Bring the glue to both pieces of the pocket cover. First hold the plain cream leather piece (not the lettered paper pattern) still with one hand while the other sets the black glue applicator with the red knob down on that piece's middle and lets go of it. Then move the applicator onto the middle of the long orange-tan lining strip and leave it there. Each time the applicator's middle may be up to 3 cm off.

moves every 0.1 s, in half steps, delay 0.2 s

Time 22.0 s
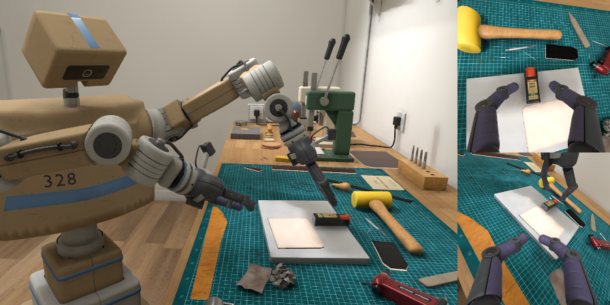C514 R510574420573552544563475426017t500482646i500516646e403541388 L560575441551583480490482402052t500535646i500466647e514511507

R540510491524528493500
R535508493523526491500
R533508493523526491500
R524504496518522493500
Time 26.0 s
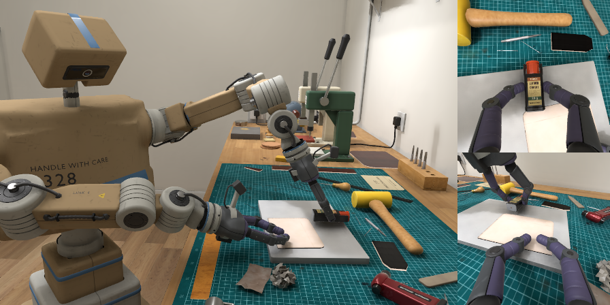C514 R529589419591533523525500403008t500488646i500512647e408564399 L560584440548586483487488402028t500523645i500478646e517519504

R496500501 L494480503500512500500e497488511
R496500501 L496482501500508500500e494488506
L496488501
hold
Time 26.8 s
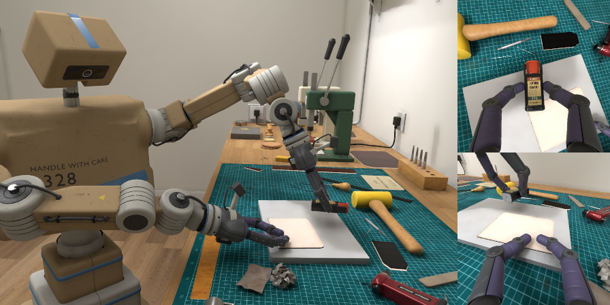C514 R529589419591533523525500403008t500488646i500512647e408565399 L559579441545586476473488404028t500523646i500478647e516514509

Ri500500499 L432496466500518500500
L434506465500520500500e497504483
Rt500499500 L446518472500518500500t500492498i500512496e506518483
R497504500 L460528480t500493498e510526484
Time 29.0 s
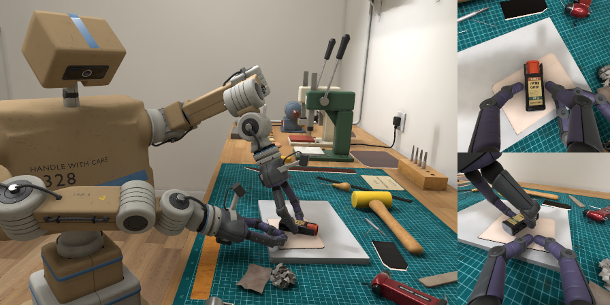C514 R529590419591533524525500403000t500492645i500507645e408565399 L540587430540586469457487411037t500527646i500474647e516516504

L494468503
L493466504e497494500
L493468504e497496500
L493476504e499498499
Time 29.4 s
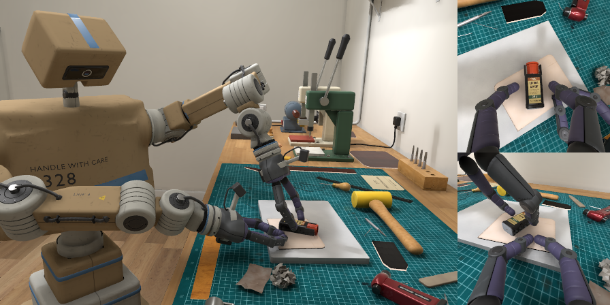C514 R529590419591533524525500403000t500492645i500508645e408565399 L539583430540586468457487411050t500534646i500467647e515514504

Ri500502501
hold
hold
L497496500
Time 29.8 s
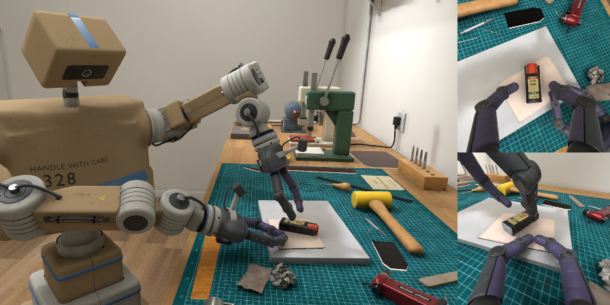C514 R529590419591533524525500403000t500492645i500508645e408565400 L538579431540586468457487411051t500534646i500466647e515513505

L497498500i500501500
L500508500499498496500t500496499i500507499
L501518499497496492500t500497500i500503500
L501524499497494489500t500494499i500508498e508524486
L500524497496494490500t500500501i500500501e510530484
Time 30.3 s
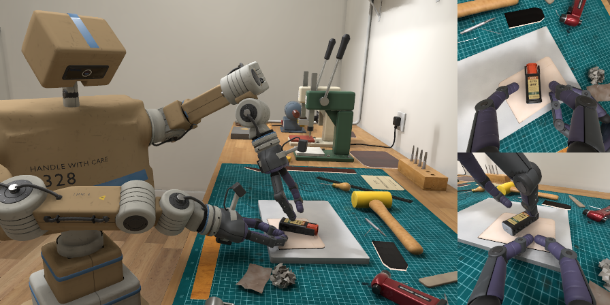C514 R529590419591533524525500403000t500492645i500508645e408565400 L539580431541586468457487410049t500534646i500467646e515514505

L499522499
R496500499 L500518500t500496501i500503501
R496488496 L499508501t500495500i500505500
R493472490 L497500500501500499500t500494500i500506500
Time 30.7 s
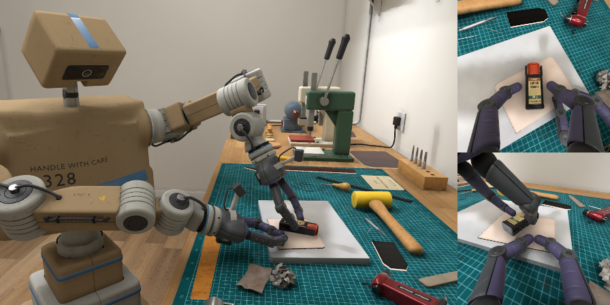C514 R529590419591533524525500403000t500492645i500508645e408565399 L539585430547582468460488409043t500531646i500471647e516518503

R487454470499502499500t500496500i500503501 Lt500494500i500505500
R483440449499502496500 Lt500494500i500505500
R477438429499502496500e487478470 Lt500497500i500506500
R474438418499502496500 Lt500495498i500509497
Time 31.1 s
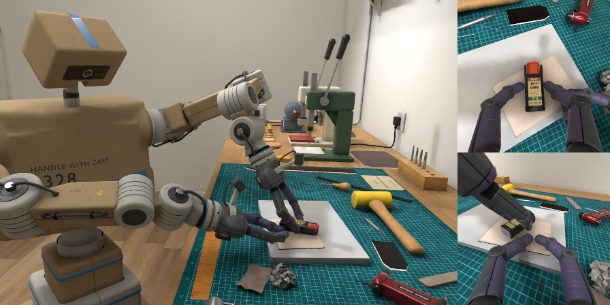C514 R528585416592533523524500403003t500490646i500510646e408563397 L540586430547582469460489409032t500525646i500476647e516518502

R470442417499502496500 Lt500489496i500518494
R467438414500504494500 Lt500484494i500524490
R465438417500504494500 L494488503t500484494i500522491
R463440418499504496500 L494478503t500483494i500524491
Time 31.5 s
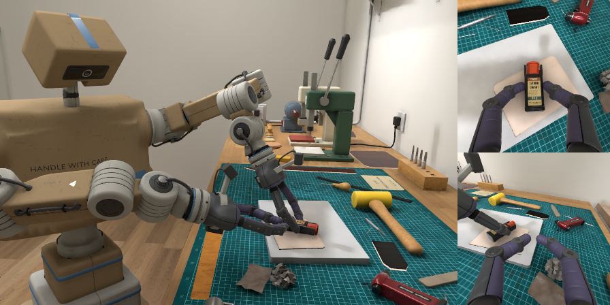C514 R524573400593531521522498403008t500487646i500512647e403558389 L540586430547582469460489409028t500523646i500478647e516518502

R463444424499504496500 L493468504
R465448428500506494500 L492466506e496492501
R469456441 L492468506e499498499
R472464455500504497500 L494474503
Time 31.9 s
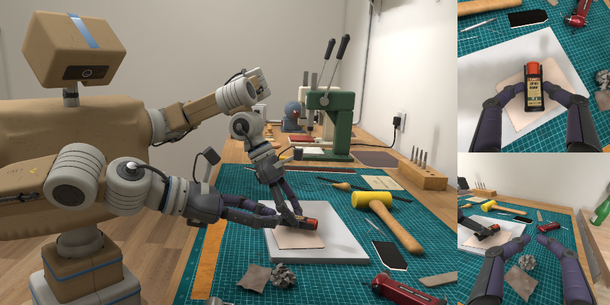C514 R517561382594528518519497402008t500487646i500512647e398552382 L539583430547582469460488409027t500522646i500478647e516517503

R477470466 L496484501
R482480476
R489488489
hold
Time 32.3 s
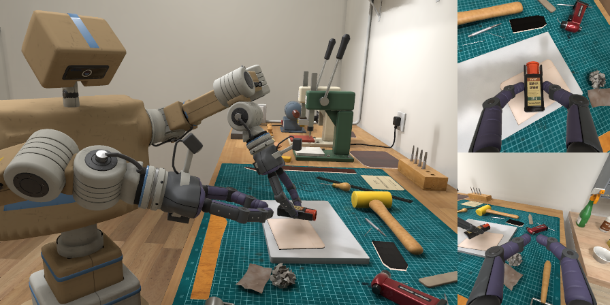C514 R512554372596525515516497401008t500487646i500512647e394548379 L538578431547582469460488409027t500522646i500478647e515515504

hold
hold
L480496500500504500500e503510494
L462496496501510501500e504512493
L445494493501520501500e500504494
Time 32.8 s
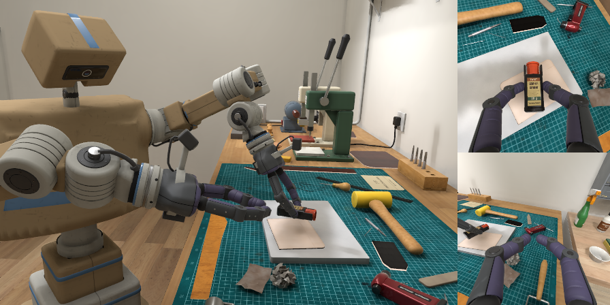C514 R512552370596525515516497401008t500487646i500512647e393547378 L538578431547582469460489409027t500522646i500478647e515515503

L436492490503528503500e496490501
L432494492503532503500e492478508
L432494492503534503500e487470513
L434498493501538504500e487472516
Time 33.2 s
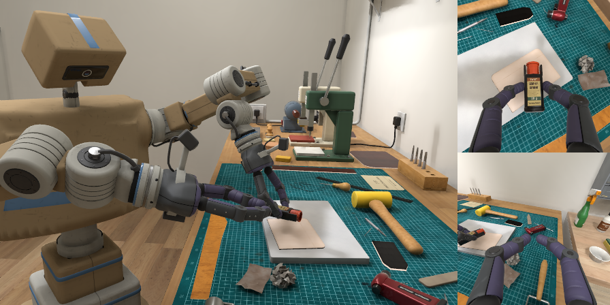C514 R512552370596525515516497401008t500487646i500512647e393547378 L529578429542583464448489415027t500522646i500478647e515515504

L438498494501538504500e492478517
R496496501 L442500493500536503500e499492513
L442502493499538501500
L446508494497536500500
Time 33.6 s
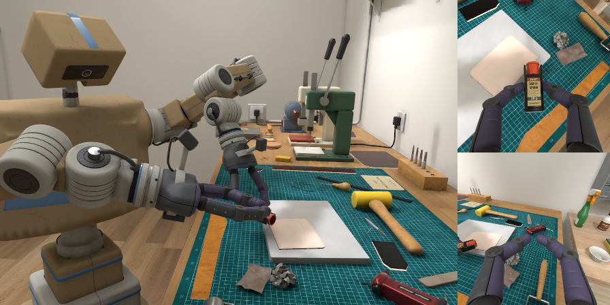C514 R511552370596525515516497401008t500487646i500512647e393547378 L515578427530584456429489431027t500522646i500478647e513509507

L446510494497536500500
L452512494497532500500
L458514494497528500500
L462520496497522500500
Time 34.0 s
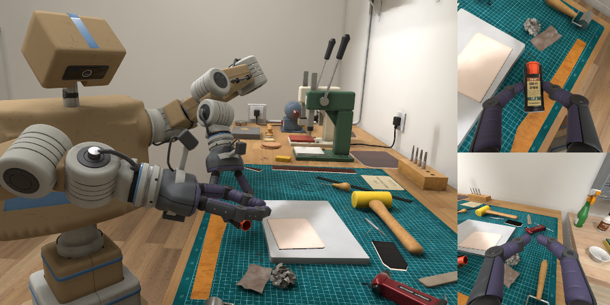C514 R512552370596525515516497401008t500487646i500512647e394547378 L504580426518584448413489452027t500522646i500478647e514510509

L463526497497516500500
L469530497497510500500
L479530499
L486524500
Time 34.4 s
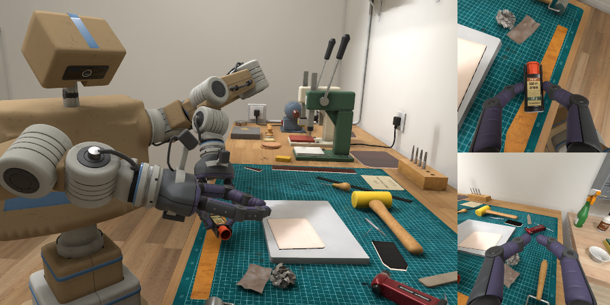C514 R512552370596525515516497401008t500487646i500512647e394547378 L495585424509583444406488467027t500522646i500478647e515513508

L492518500e507518487
hold
hold
hold
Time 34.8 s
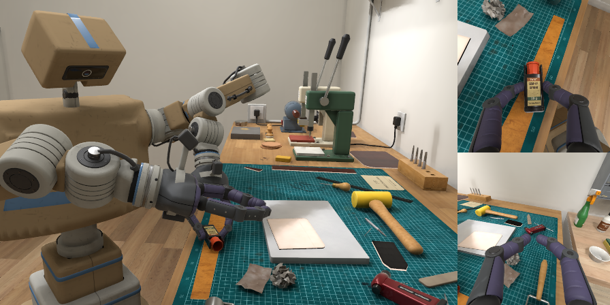C514 R511552370596525515516497401008t500487646i500512647e394547378 L492590424508582444406488469027t500522646i500478647e516515505

hold
Lt500492498i500513496
Lt500500501i500501500
Lt500502500i500498500
Lt500503499i500496500
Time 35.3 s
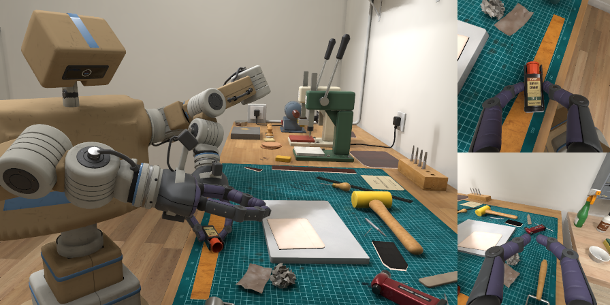C514 R511552370596525515516497401008t500487646i500512647e393547378 L492590424508582444406488469028t500523646i500478647e516516505

hold
hold
Lt500501500i500498500
Li500498500
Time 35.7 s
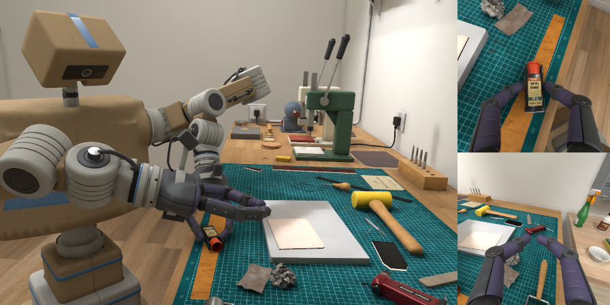C514 R511552370596525515516497401008t500487646i500512647e394547378 L492591424508582444406488469034t500526646i500475647e516516505

L497492503t500512501i500485500
L497480503t500520500i500474499
L497460503i500480499
L497440506i500490500
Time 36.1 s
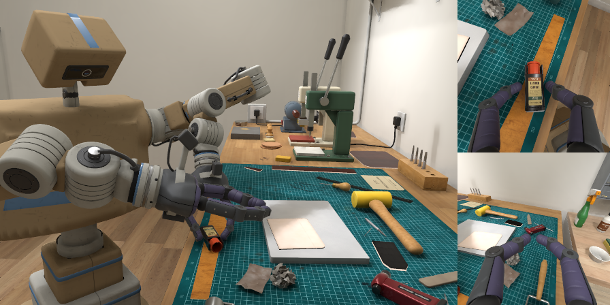C514 R512552370596525515516497401008t500487646i500512647e393547378 L492590424508582444406488469047t500532646i500468647e516516505

L494428511t500503500i500499500
L494424517e489472528
L496428518
L496440516
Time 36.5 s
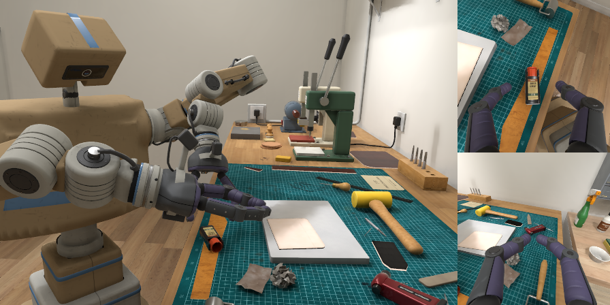C514 R511552370596525515516497401008t500487646i500512647e393547378 L492578426508582443406488469076t500546646i500453646e514510509

L497452511
L497462508
L497476506
L496488501
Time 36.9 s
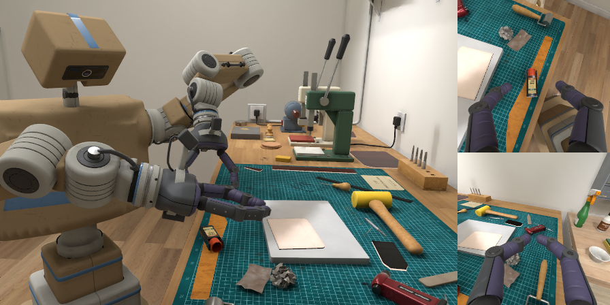C514 R511552370596525515516497401008t500487646i500512647e394547378 L492566429508582443406488469075t500546646i500454646e511505515

hold
hold
hold
hold
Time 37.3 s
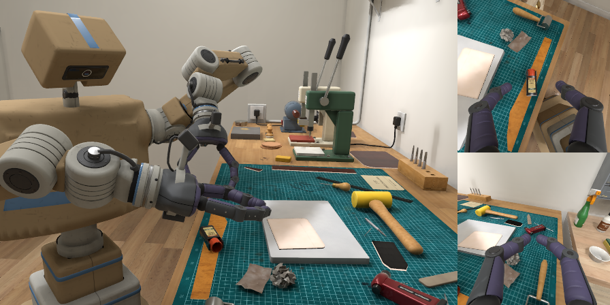C514 R511552370596525515516497401008t500487646i500512647e394547378 L492564429508582444406488469075t500546646i500454646e510503516

hold
hold
hold
hold
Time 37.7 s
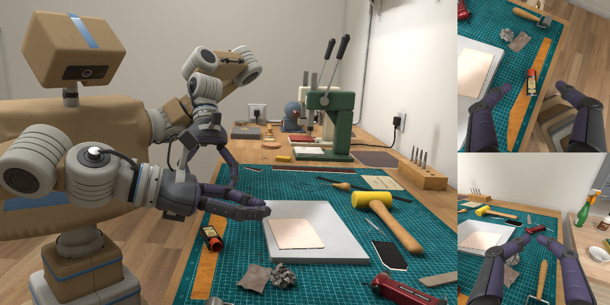C514 R511552370596525515516497401008t500487646i500512647e394547378 L492564429508582444406488469075t500546646i500454646e510503516

hold
hold
hold
hold
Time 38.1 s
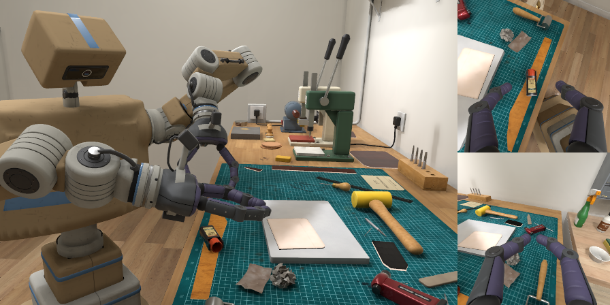C514 R511552370596525515516497401008t500487646i500512647e394547378 L492564429508582444406488469075t500546646i500454646e510503516

done
